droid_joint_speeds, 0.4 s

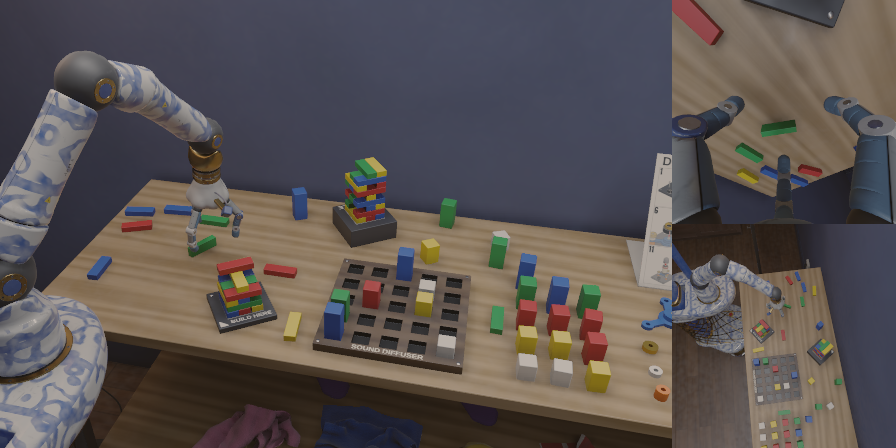R joints 32 33 11 102 0 45 -131, 507 -161 92, 6 9 -99, -32 95 7, 100, tips 0 -58 147, 50 29 147, -50 29 147. Torso joints 524. Base. Camera -642 -711 915, 82 18 -54, 22 -98 0

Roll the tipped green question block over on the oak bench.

[-0.56, 0.40, -0.10, -0.47, -0.30, 0.13, 0.29, 0.30, 0.000, 0.000, 0.000, 0.000, 0.000, 0.000, 0.000, 0.000, 0.000, 0.000, 0.000, 0.000, 0.000]
